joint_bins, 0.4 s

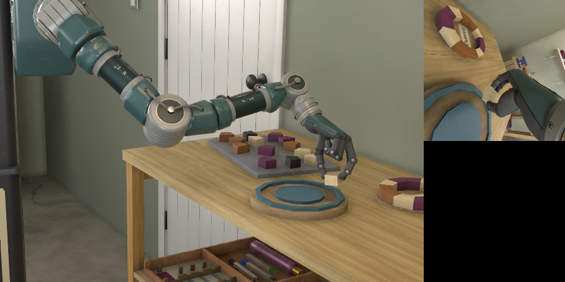R joints 40 33 -24 72 -5 -85 41, 636 -442 86, -15 -35 -92, 75 -65 12, 27, tips 15 25 124, 23 67 125, 7 67 125, -10 42 56, -22 42 51. Torso joints 797. Base. Camera -103 -1838 565, 29 92 -25, 95 -30 2

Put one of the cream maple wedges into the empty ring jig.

131 126 128 121 125 127 133 32 128 128 128 128 128 128 128 128 128 128 128 128 128 128 128 128 128 128 128
